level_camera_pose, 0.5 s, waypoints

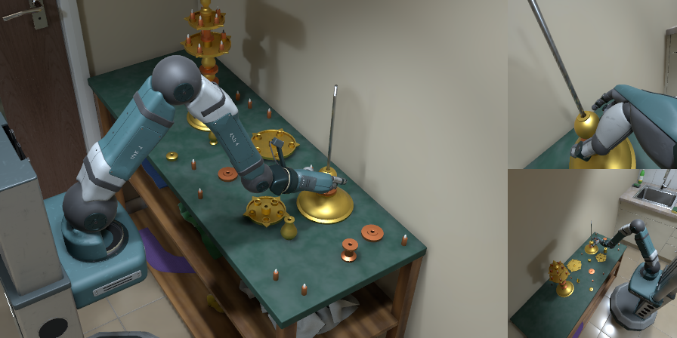R 191 1148 1327, 37 53 76, 90 0 -44, 52, tips 15 1 124, 15 92 126, 7 44 70. Base. Camera 1253, 0 65 76, 100 0 0
R548787582537553576590500456052t500500500i500500500m500500500 B500500500

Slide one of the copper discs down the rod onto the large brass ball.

R545783573539556573588500453050t500501500m500500503
